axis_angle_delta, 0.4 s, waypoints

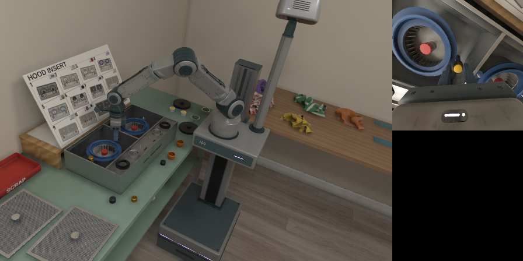R 391 -441 941, 1 0 -100, -84 -54 -1, 30. Base. Camera 1362 277 1834, -79 -26 -56, -41 90 16

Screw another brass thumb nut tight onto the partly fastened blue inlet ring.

position: -0.1 0.0 -0.1; rotation: -0.01 0.00 1.00 50.2
base: 0.0 0.0 0.0
